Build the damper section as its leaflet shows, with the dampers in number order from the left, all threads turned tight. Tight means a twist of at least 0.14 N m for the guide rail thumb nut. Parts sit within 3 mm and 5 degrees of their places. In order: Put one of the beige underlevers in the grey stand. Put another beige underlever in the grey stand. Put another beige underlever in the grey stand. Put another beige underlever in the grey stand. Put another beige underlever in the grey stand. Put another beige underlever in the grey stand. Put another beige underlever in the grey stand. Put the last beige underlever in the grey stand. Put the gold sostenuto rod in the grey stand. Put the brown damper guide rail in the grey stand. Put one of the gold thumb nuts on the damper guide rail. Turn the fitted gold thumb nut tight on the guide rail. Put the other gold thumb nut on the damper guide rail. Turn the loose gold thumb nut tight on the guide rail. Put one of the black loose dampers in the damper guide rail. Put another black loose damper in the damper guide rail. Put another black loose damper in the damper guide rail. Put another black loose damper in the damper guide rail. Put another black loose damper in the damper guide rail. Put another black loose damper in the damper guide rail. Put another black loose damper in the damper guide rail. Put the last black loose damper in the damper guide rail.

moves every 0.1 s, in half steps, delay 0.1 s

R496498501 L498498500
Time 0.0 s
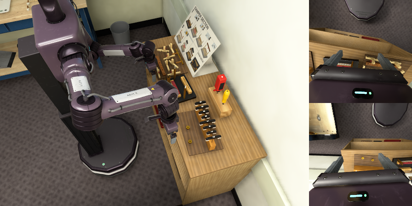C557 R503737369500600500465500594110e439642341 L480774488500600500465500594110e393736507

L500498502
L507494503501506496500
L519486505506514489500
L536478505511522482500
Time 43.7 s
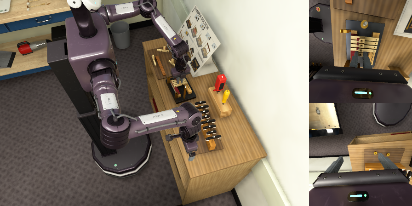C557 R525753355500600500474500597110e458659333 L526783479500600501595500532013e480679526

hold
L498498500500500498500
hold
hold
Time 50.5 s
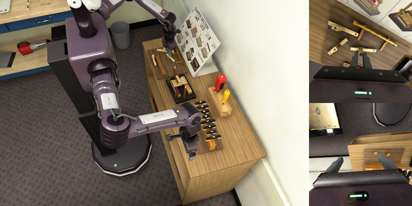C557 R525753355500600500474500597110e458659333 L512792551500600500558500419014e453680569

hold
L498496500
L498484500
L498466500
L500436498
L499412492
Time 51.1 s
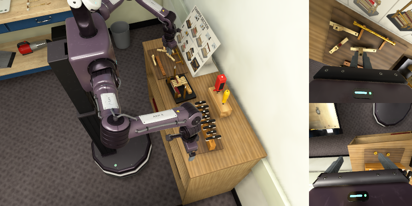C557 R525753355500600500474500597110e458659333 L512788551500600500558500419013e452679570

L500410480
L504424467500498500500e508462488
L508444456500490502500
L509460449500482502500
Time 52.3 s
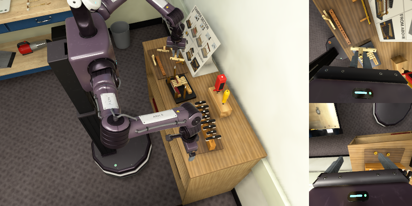C557 R525754354500600500474500597110e458659333 L521755506500600501599500483013e467661551

L513474408498444500500e532482423
L512482424498458500500e524488432
L511494439500472498500e521498439
L508512448500484498500e521512447
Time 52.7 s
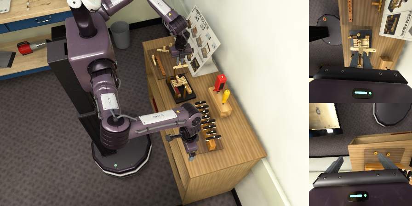C557 R525753354500600500474500597110e458659333 L525749485500600500597500526013e474657534

L506544456
L504574467
L503594481
L499598496
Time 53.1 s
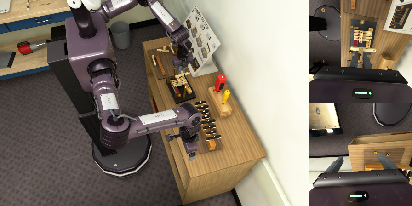C557 R525753354500600500474500597110e458659333 L527759475500600500595500532013e478663525

L496578503
L494552503
L496528501500500500500
L496514501
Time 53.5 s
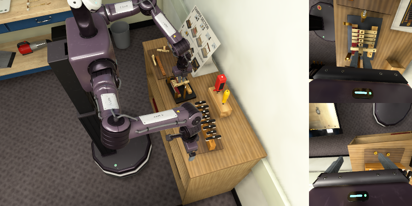C557 R525753355500600500474500597110e458659333 L528776474500600500595500532013e481673523

hold
L498500502
hold
hold
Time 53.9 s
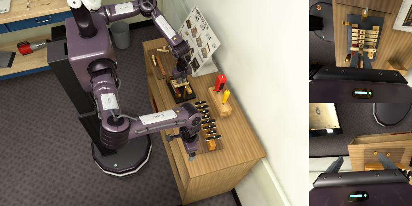C557 R525753354500600500474500597110e458659333 L528778474500600500595500532013e481675522

L496498503
L495500505
L495500505
L495502507
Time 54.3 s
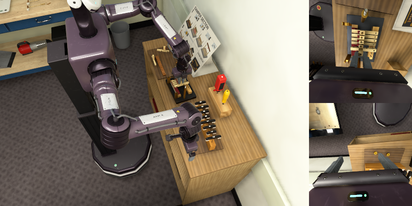C557 R525754355500600500474500597110e458659333 L528779474500600500595500532013e481675522

L495504507
L495508505
L496510503
L498510502
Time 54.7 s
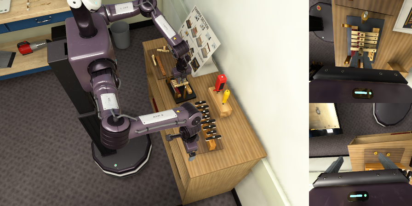C557 R525753355500600500474500597110e458659333 L527780475500600500595500532013e481676523

L498508500
L496508501
L496510503
L496508503
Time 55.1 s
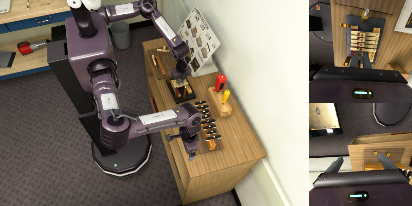C557 R525753354500600500474500597110e458659333 L527782475500600500595500532013e481677522

L498506502
hold
hold
hold
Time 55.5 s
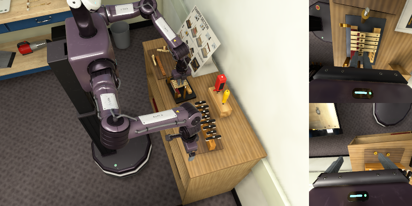C557 R524753355500600500474500597110e458659333 L527783475500600500595500532013e481678522

L498498502
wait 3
L498500502500500500512
hold
hold
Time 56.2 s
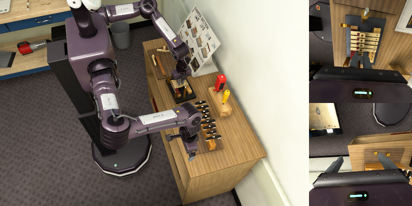C557 R524753355500600500474500597110e458659333 L527783475499600500595501532013e481678522

hold
hold
L496498501
L496496501
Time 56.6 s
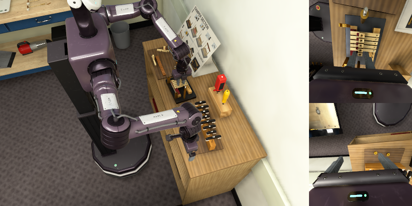C557 R525754355500600500474500597110e458659333 L528784475499600500595501532025e481678522

L496486501500500498500
L496472503
L495444507
L494416509500500500505
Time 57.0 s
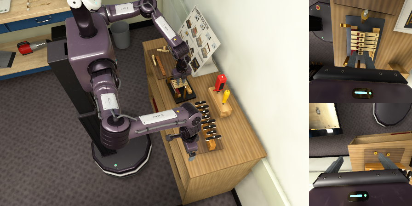C557 R525753355500600500474500597110e458659333 L527781475500600500595500532025e481676523

L493414526
L492434542500502500500
L492460554498508500500e482466536
L491478561498514502500e482476536
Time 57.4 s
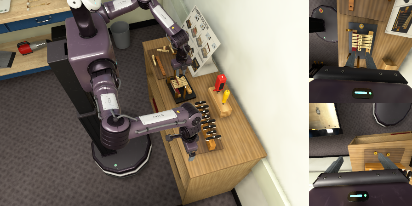C557 R525754354500600500474500597110e458659333 L527764481501600500595499532030e478667530

L490492567500524502500e482484536
L489502571500534500500
L487508590500548500500
L485510613500562500500
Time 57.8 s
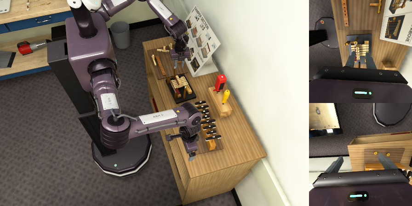C557 R525753355500600500474500597110e458659333 L525762495500600500599500514030e473662540

L483510623500570500500
L482510630500574498500e458512567
L484512629500576498500e456530569
L482514630500576500500e455538563
